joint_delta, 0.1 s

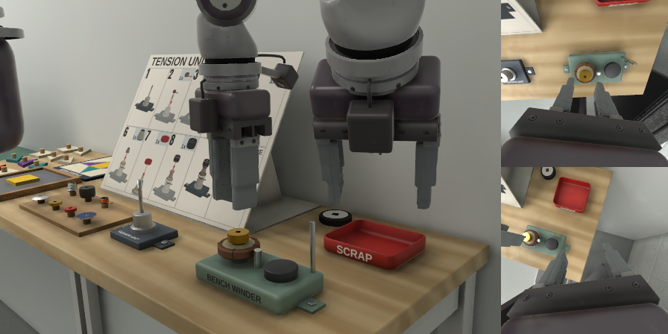R joints 40 20 37 113 95 25 22, 378 -329 148, 42 21 -88, 44 -90 0, 68. L joints -47 64 -14 100 0 32 -148, 372 -140 109, -1 1 -100, -24 -97 -1, 39. Torso joints 827. Base. Camera -20 -567 280, 68 69 -24, 70 -71 -4

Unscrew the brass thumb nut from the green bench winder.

L501512503492500493499499 B500500500
